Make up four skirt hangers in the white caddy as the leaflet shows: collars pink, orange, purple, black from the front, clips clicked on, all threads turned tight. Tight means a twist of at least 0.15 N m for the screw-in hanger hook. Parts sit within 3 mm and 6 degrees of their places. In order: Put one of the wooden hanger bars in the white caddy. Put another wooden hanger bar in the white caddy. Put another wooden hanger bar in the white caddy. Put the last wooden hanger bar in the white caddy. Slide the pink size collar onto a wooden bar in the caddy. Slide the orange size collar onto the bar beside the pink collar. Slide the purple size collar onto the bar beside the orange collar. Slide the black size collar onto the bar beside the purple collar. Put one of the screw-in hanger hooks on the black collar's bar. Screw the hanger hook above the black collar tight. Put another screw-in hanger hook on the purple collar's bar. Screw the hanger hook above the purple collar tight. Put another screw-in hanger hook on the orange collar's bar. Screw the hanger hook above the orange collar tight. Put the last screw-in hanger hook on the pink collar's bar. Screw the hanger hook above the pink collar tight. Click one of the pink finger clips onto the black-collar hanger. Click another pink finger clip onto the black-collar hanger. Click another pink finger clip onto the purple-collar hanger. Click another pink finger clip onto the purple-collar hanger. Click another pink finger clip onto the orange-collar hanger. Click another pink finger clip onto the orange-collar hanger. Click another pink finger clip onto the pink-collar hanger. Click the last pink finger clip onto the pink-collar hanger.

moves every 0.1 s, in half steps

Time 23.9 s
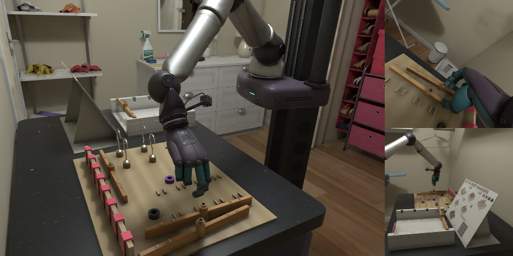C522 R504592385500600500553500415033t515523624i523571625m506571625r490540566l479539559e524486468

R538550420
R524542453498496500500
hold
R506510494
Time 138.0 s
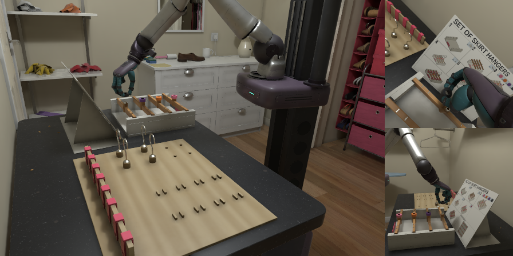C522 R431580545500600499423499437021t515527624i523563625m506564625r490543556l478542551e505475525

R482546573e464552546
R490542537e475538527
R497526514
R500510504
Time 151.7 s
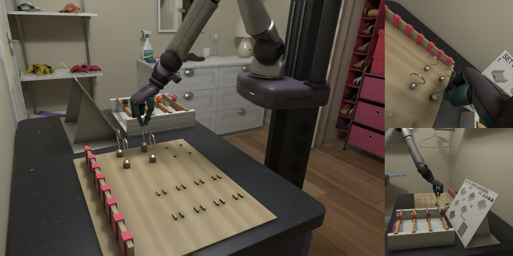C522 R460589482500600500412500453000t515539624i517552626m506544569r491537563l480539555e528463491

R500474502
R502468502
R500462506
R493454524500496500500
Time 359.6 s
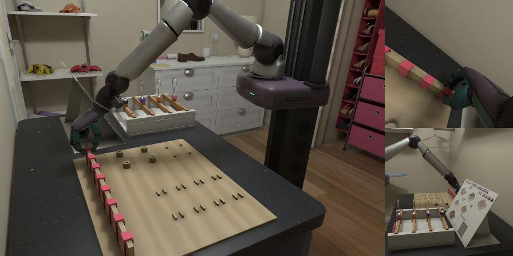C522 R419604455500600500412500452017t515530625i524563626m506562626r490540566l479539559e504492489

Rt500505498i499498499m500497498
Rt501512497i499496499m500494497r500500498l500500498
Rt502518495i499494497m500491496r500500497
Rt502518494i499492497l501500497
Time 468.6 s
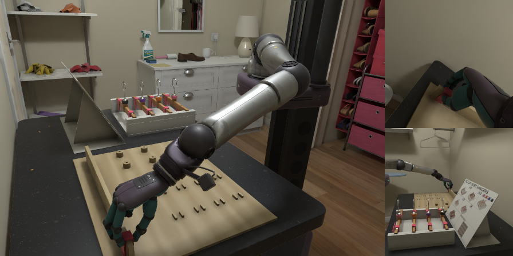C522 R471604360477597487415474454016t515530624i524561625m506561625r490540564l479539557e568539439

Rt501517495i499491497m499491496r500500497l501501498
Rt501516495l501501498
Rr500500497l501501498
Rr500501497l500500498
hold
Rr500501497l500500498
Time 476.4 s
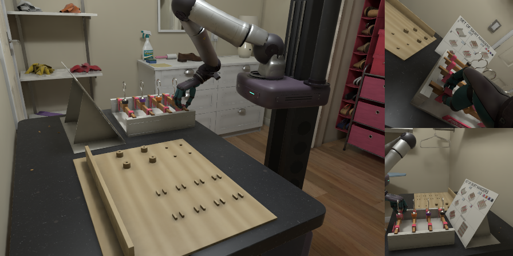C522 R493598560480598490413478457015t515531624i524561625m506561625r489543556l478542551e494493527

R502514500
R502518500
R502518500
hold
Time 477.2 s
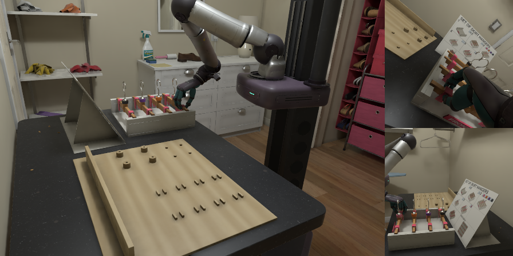C522 R493599560480598490413478457015t515532623i524561625m506561625r489543556l478542551e494494527

R502486500
hold
R502494500
hold
Rt503516495m500492497
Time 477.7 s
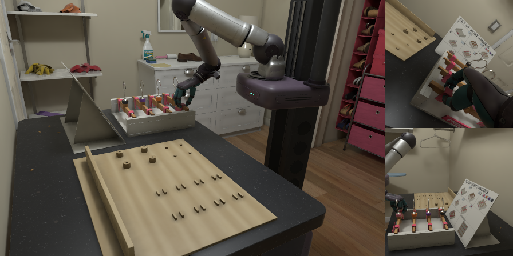C522 R493597560480598490413478457015t515531624i524561625m506561625r489543556l478542551e495492526

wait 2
R502504500t501508498i499495499m499496499
Rt499500500i499500500m499500500
R502480498t500498500i500502500m500502500
R502446496t500496500i500504500m500504500e521456473
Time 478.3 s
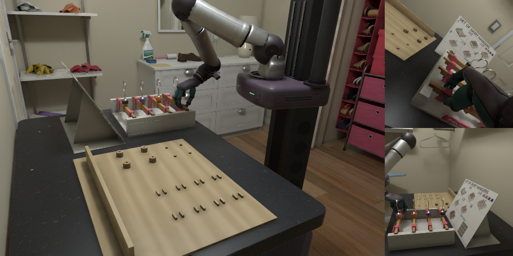C522 R493597560480598490413478457018t515529624i523562626m506562626r489543556l478542551e495492526

R505406478502500498500t500492500i501510500m500511499r500499502l500499501e547416435
R508382456502500494500m500509499r501497503l501498505e575390400
R510380425503500490500t500496500i500505500r500498506l500499504e607380366
R513392401505500488500m500501500r500499504l501498504e636384349
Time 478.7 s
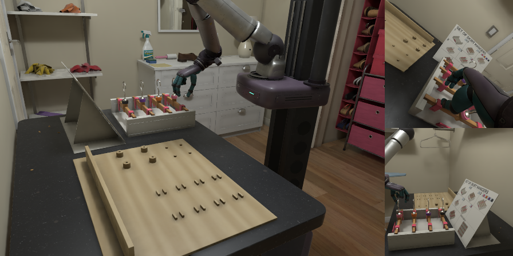C522 R494580554483598492412481456034t515522624i524571626m506572625r490540559l478540554e505476512

R516412391505500488500l501499504e654402350
R516428391505500488500r500500502l501499504e673412373
R515440401505500488500r500500502l500501503e679428402
R513448407503500488500r500500502l500500502e676442424
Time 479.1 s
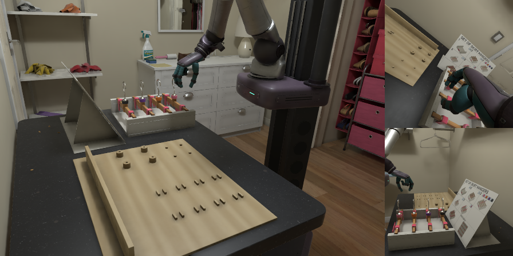C522 R496566536490599495411489456034t515522624i524571625m506572625r490540563l479539559e533460489

R513454411503500490500r500500502e662472425
R513456409503498490500r500500502e650504414
R513458405506498492500r500500502e641532400
R512462395506498492500e641554398
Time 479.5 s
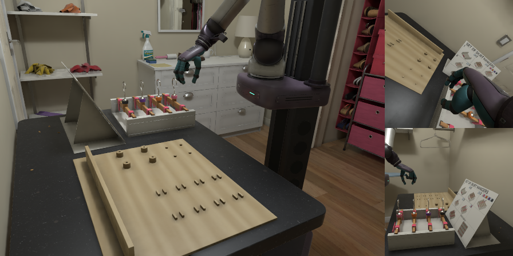C522 R499559521497600498410496456034t515522624i524571625m506572625r490540565l478539560e559459475

R513472399504500494500e628558413
R511490415e597550441
R509502443500500498500e560534467
Re527516487
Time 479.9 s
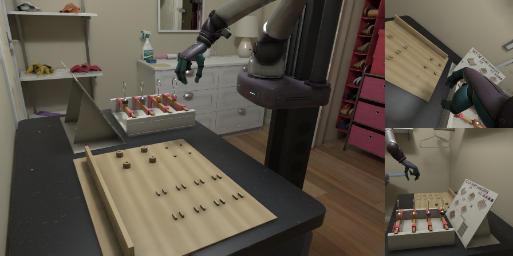C522 R501556506500600500410500456034t515522624i524571625m506572625r490540566l478539560e578467463

hold
hold
hold
hold
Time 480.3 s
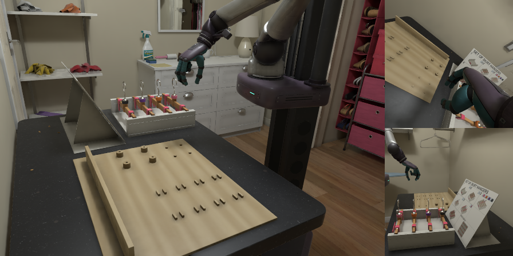C522 R501556505500600500410500455034t515522624i524571625m506572625r490540566l478539560e579468463

hold
hold
hold
hold
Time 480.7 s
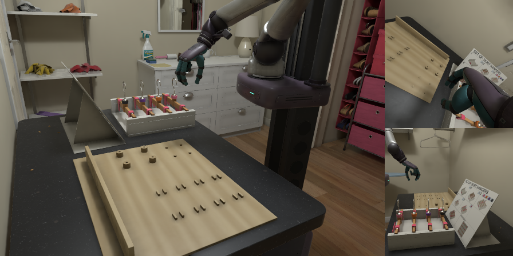C522 R501556504500600500411500455034t515522624i524571625m506572625r490540566l478539560e579468463

done
